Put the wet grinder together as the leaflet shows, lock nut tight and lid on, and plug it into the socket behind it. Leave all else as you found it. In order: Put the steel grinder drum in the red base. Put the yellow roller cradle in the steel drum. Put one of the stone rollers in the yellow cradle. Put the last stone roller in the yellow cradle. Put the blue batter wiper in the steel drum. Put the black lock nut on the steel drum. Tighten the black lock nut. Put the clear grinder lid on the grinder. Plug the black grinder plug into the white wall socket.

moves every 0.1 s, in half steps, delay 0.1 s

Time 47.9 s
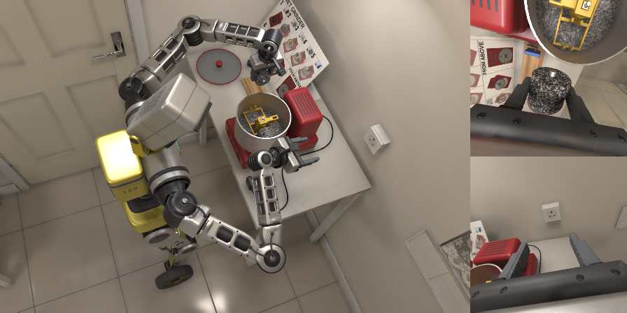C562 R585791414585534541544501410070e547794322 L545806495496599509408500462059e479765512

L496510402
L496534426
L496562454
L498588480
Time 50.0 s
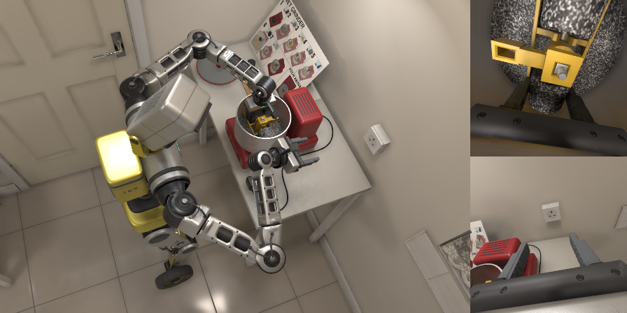C562 R585791413585533541544501410070e547794322 L544840476496599509408500460061e486778509

L500490500
L500452500
L500412500
L500392500e494444496
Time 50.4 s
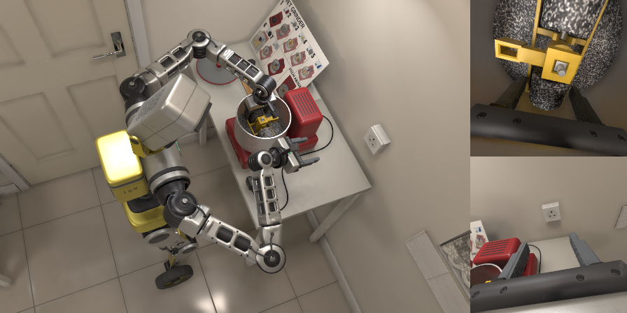C562 R585791414585534541544501410070e547795322 L544836476496599509408500460075e486777509

L500396502500498500497
L504416508500488500500
L508440516500476498495
L514464532498458496500
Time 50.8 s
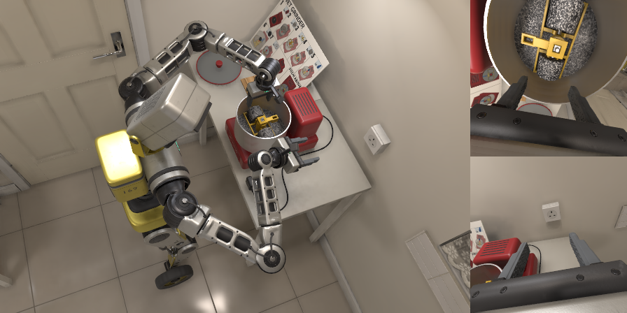C562 R585791413585534541544501410070e547794322 L544815476496600509410500457072e485766508

L518482546498442494494
R500500500 L522498554498434494500
L524504552500434494493
L524508552500434494500
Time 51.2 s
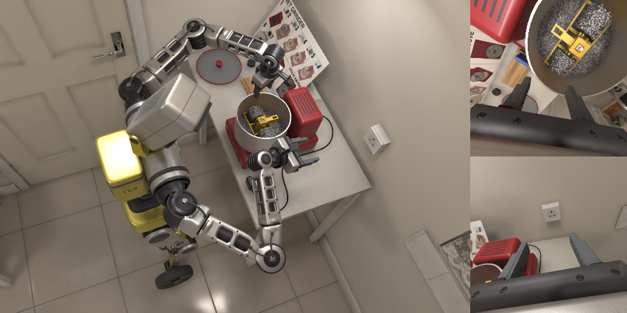C562 R585791413585534541544501410070e547794322 L547810484497600507428502431061e483765509

L522508552498434494494
L522510554498434494500
L524510554498434496494
L524514552498432496500
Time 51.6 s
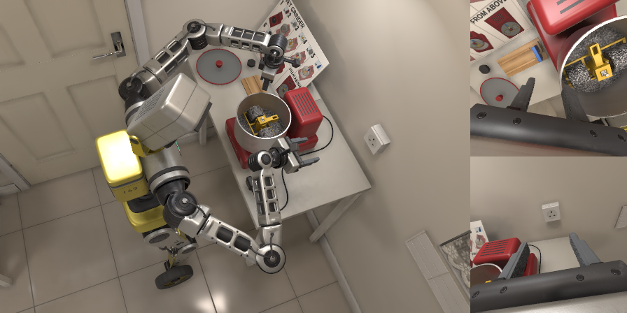C562 R585791413585534541544501410070e547794322 L552811496498600504475503403048e483766509

L524520548496434496494
L520532538496438496500
L516540528498446498500
L512550518500468500500
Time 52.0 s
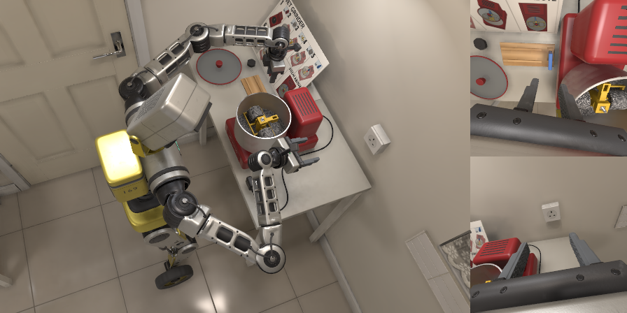C562 R585791413585534541544501410070e547794322 L557816506500600500523500403036e486769508

L510560508
L508576496
L506588490500500498500
L504596488
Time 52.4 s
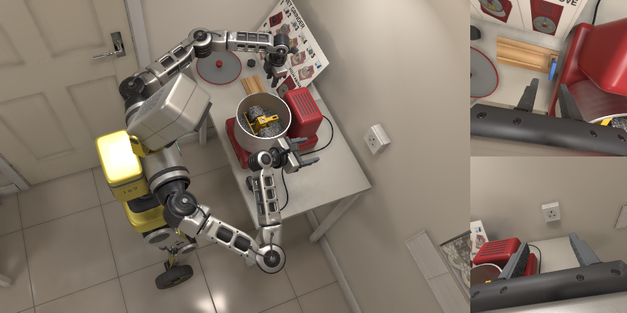C562 R585791413585534541544501410070e547794322 L559829508499600500537500407036e488775507

L504590488
L502556492
L500520498
hold
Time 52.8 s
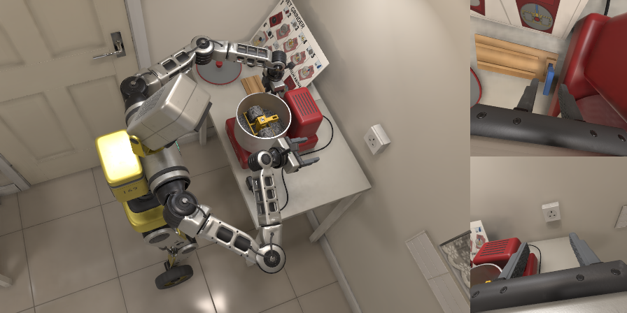C562 R585791413585534541544501410070e547794322 L560846506500600500537500407036e488783507

hold
L502532500500502500493
L502560498
L500552498500502502500
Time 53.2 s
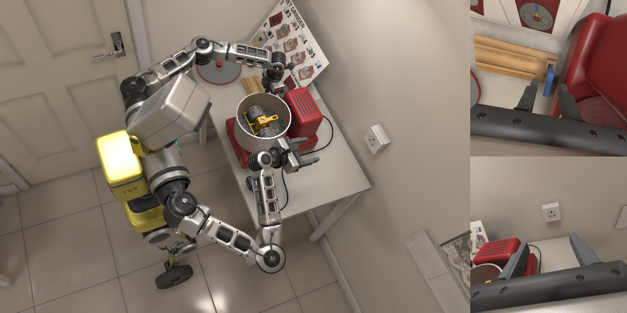C562 R585791413585533541544501410070e547794322 L560848506500600500537500407029e488785507

L500520498
hold
hold
hold
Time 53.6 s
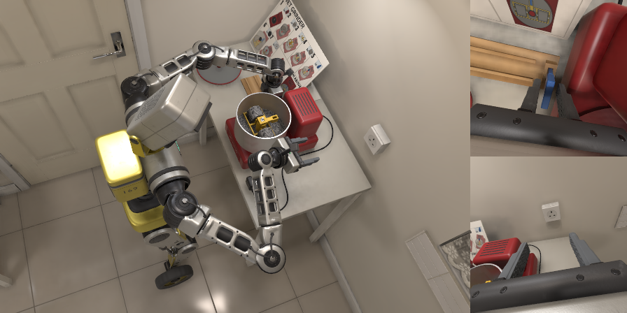C562 R585791413585534541544501410070e547794322 L560855506500600500536500407029e489788506

L500500500500500500471
hold
hold
hold
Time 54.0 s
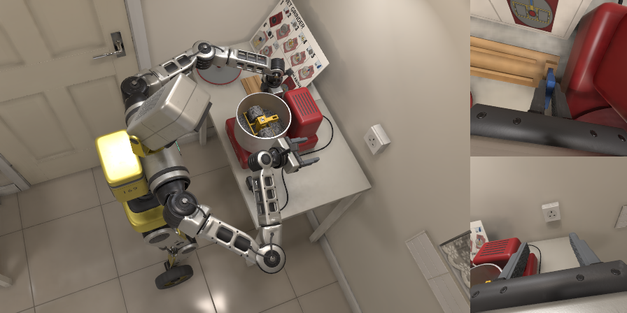C562 R585791413585534541544501410070e547794322 L560855506500600500536500407011e489788506

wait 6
L500472500e496480504
L500440500e498462506
L500420502
L500414502
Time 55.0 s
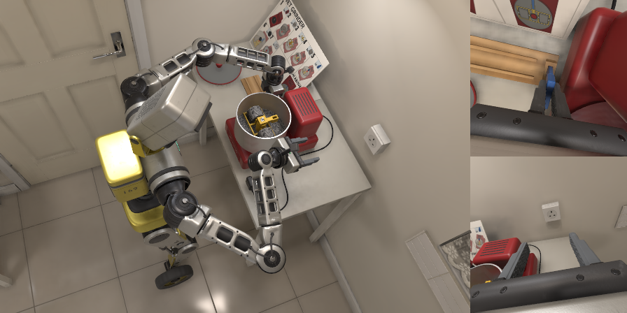C562 R585791413585534541544501410070e547794322 L560849506500600500536500407011e489784506

L498404504
L498394506
L496390506
L498390506500498500500
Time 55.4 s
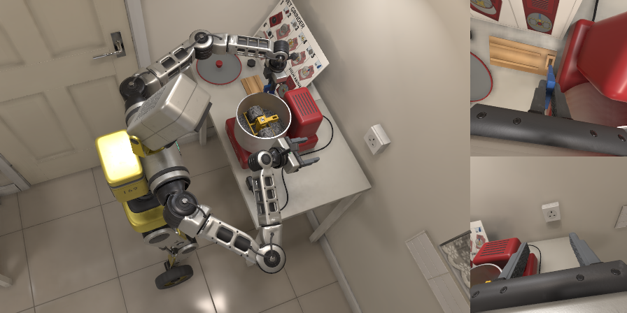C562 R585791413585533541544501410070e547794322 L560829507500600500536500407011e488775507

L498392506
L498396500
L502414482
L506438458
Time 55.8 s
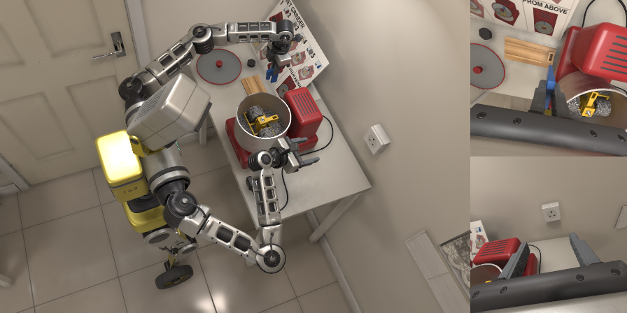C562 R585791413585534541544501410070e547794322 L559806507500600500537500407011e489764503

L512466426500498502500
L516486404
L518498392
L518502392
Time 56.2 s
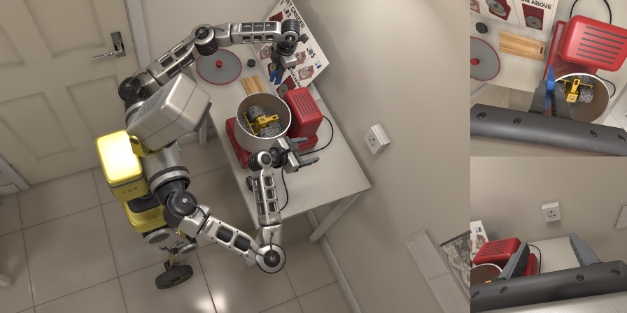C562 R585791413585534541544501410070e547794322 L562797494499600500537500407011e492760497

L516512404
L514524422
L512550454500498500500
L510574480
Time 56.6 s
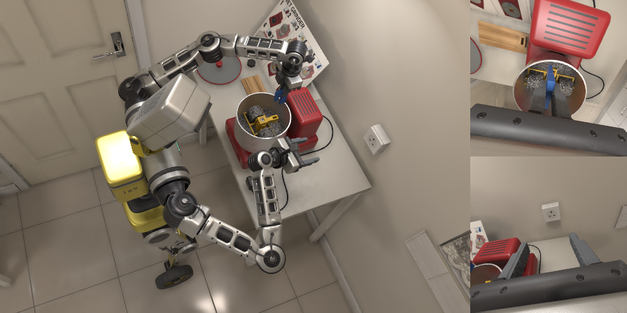C562 R585791413585534541544501410070e547794322 L565800473499600500538501407011e497760489

L508588498
L508582504
L504552504
hold
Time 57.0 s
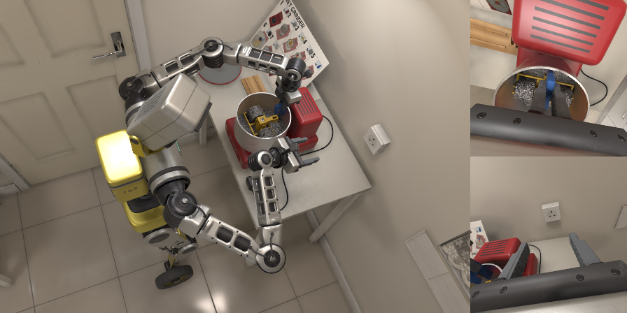C562 R585791414585534541544501410070e547794322 L567816471499600500538501408011e499768491

L500500500
hold
L500500500
L500508498
L500516496
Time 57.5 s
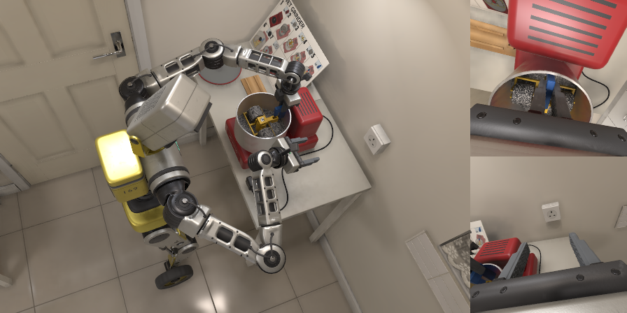C562 R585791413585534541544501410070e547794322 L567819471499600500538501408011e499769491

L500524498
L500530500500502498500
L500534500
L500534500
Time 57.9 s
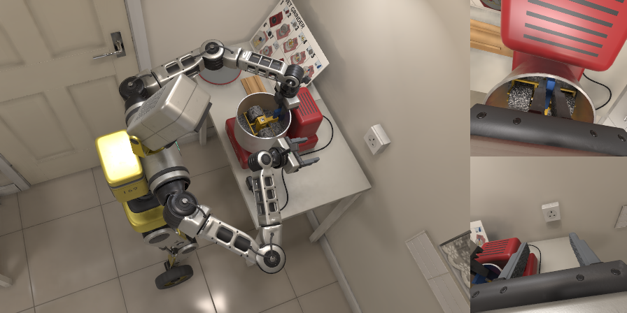C562 R585791413585534541544501410070e547794322 L567823471500600500538500407011e499771492

L500522500
hold
L500506500500500500500
hold
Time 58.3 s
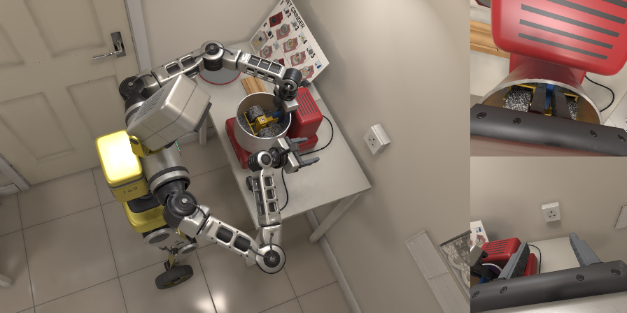C562 R585791413585533541544501410070e547794322 L567827471500600500538500407011e499773493

L500504500500500500517
L500502500
L502498500
hold
L500488500
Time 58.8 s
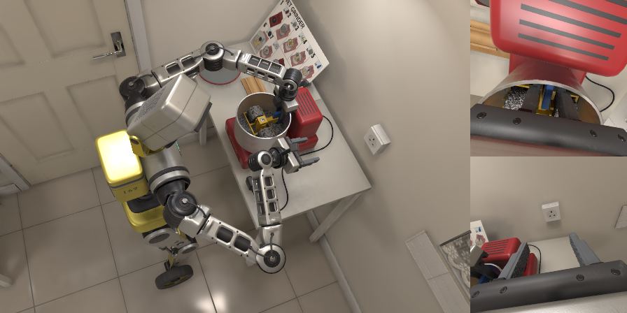C562 R585791413585534541544501410070e547794322 L567828471500600500538500407028e499774493

L500452500
L498414504500500498504
L490412522502498498500
L480434550504494498507
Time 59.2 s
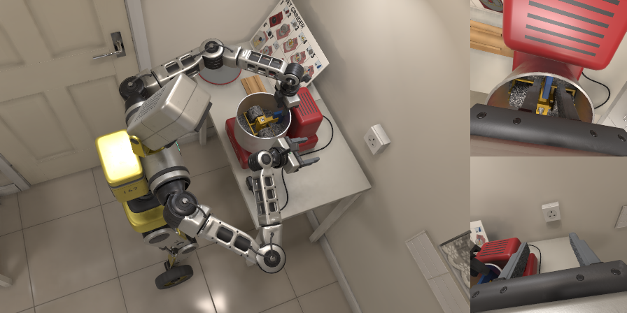C562 R585791414585534541544501410070e547794322 L568821471500600500538500407028e498769492

L470470582506488496500
L462496606506484494508e444488570
L456510618508484492500
L454510620508484492508
